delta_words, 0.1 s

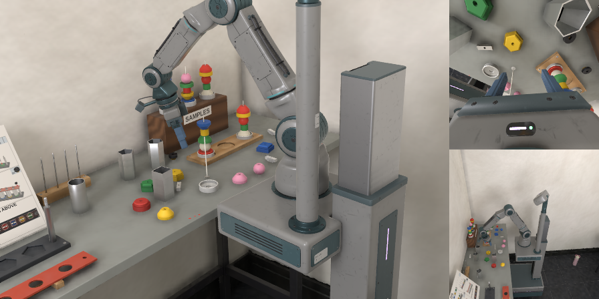R -163 670 1700, 26 96 4, -13 0 99, 74. Base. Camera 789, -2 39 92, 100 5 0

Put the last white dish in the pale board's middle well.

R right 15 down 23 near 45 cw 2
